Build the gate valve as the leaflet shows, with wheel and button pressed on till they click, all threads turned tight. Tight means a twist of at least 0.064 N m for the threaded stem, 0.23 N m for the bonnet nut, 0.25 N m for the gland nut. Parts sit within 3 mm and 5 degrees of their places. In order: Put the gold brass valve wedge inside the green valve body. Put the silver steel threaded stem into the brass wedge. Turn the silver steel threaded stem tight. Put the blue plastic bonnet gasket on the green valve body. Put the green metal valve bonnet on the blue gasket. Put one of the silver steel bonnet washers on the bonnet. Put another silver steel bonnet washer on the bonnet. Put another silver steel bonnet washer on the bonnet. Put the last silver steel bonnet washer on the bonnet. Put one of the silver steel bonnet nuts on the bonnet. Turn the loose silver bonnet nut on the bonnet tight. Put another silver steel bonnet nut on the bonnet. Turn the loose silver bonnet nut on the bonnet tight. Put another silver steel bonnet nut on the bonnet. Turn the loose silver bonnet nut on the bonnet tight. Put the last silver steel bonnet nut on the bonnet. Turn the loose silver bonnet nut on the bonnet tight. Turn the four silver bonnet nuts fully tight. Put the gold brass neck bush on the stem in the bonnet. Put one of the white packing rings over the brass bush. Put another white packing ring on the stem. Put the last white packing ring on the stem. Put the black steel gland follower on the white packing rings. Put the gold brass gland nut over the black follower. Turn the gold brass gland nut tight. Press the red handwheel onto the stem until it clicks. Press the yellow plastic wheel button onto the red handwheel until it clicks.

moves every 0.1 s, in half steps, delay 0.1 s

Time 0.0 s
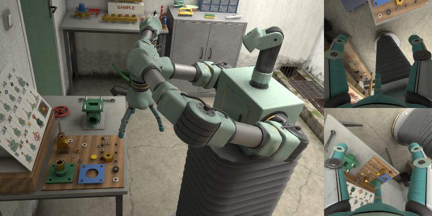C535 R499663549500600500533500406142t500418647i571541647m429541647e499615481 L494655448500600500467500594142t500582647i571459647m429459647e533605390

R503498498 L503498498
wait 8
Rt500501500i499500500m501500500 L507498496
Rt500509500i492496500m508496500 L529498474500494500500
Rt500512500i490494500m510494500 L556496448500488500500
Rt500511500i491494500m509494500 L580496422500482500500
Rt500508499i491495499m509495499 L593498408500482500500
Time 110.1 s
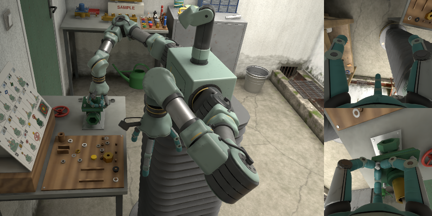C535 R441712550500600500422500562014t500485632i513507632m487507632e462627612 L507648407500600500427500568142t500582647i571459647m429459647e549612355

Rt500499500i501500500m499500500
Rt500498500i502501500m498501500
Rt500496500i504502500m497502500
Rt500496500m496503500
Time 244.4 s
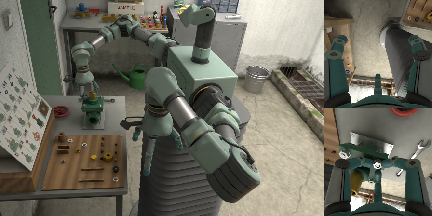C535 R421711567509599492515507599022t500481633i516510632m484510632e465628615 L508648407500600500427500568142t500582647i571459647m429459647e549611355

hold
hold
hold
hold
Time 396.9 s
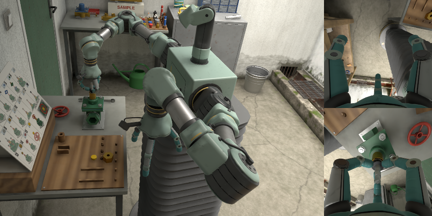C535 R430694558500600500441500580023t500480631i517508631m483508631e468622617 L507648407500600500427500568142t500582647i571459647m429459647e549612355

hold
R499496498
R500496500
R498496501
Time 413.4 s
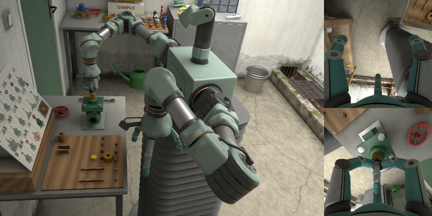C535 R429693558500600500440500580017t500481633i515509633m488504629e468622616 L508648406500600500427500568142t500582647i571459647m429459647e549612355

R498486501
R500486500
hold
Rt500506497i492494494m506500499
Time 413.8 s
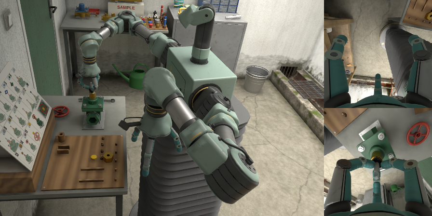C535 R429692559500600500440500580010t500485631i511508632m490502628e468622617 L507648407500600500427500568142t500582647i571459647m429459647e549612355

R499494498t500506497
hold
Rt500504498i496497498
R502496499t500501499i499499499m502499499
R505496497t500499500i501500500m500500499
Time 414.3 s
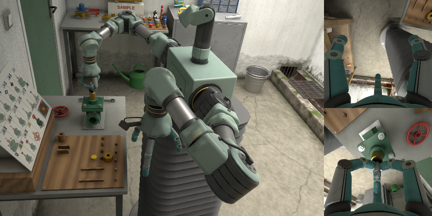C535 R429692559500600500440500580008t500486632i509507631m490503629e468622617 L508648407500600500427500568142t500582647i571459647m429459647e549612355

Rt500497500i502501500m498501500
Rt500496500i503502500m497502500
R503506498t500495500i504502500m496502500
R503514498t500505501i499498502m498504504
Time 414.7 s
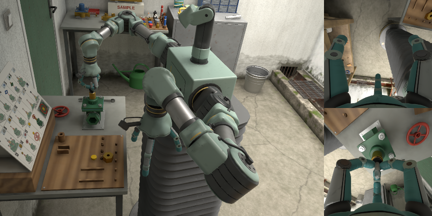C535 R430692558500600500440500580014t500482632i511508631m488504629e468622617 L507648407500600500427500568142t500582647i571459647m429459647e549612355

Rt500506501m498504504
R503506501i498497501m498504503
Rt500504501i497497501
Rt500504500i501500501
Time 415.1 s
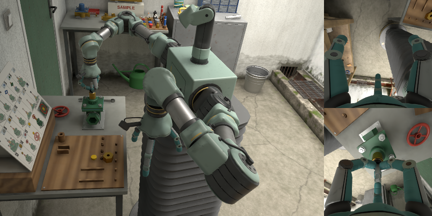C535 R430693558500600500440500580011t500487632i510507632m486508632e468622617 L508648406500600500427500568142t500582647i571459647m429459647e549612355

Rt500503498i496497497m506496497
Rt500510492i487491488m516491488
Rt500516486i479486478m523486479
Rt500517486i478486477m522487479
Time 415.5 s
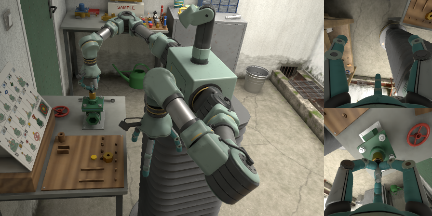C535 R430694558500600500440500580007t500490631i509506630m488507631e468623616 L507648406500600500427500568142t500582647i571459647m429459647e549612355

Ri478486478
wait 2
R504504502
R504508502
R504512502
hold
R505514504499508498500
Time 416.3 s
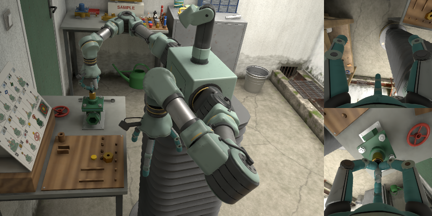C535 R430694558499600500440500580007t500490631i509506630m488507631e468623617 L508648406500600500427500568142t500582647i571459647m429459647e549612355

R505514504501524497500
R505514504501538497500
R504514502501546497500
R502514503499548498500
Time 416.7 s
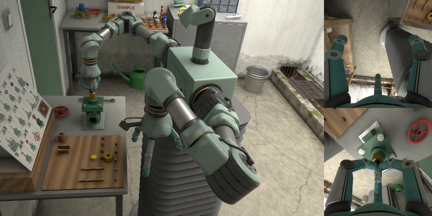C535 R430694558499600500453500588007t500490631i509506630m489507631e468623617 L508648406500600500427500568142t500582647i571459647m429459647e549612355

R503514505499548498500
R503514505502548499500
R502514503501548497500
R502514503501550497500
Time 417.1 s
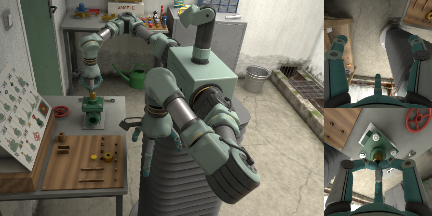C535 R430694558499600500480500598007t500490631i511504630m490509630e468624617 L508648406500600500427500568142t500582647i571459647m429459647e549612355

R502514503501550497500
R504514502501550497500
R504514502501548497500
R504514502499540498500
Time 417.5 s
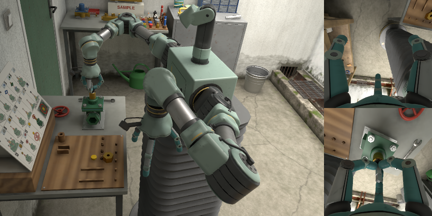C535 R430694558500600500509500600008t500490631i512503630m491510630e468625617 L508648406500600500427500568142t500582647i571459647m429459647e549612355

hold
hold
R504512502501504497500
hold
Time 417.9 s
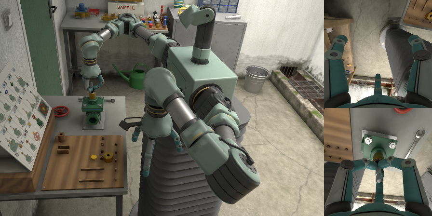C535 R430694558499600500522501598008t500490631i512502630m492511630e468625617 L508648406500600500427500568142t500582647i571459647m429459647e549612355

hold
hold
R501498502500500500500
hold
